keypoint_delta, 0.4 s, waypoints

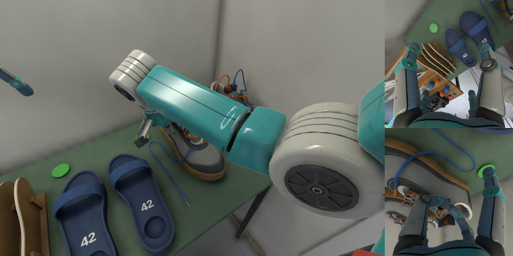R -67 352 374, 13 90 42, -44 -33 84, 0, tips 0 -6 111, 80 0 120, 0 6 111, -79 0 120. L -309 150 193, 0 100 0, 81 0 59, 126, tips 0 73 123, 73 0 123, 0 -73 123, -73 0 123. Base. Head -36 44. Camera 462, 0 70 71, 100 0 0

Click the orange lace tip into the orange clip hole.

R487499498493501497495501498t500503498i502500499m500497498r497500499 L500500500
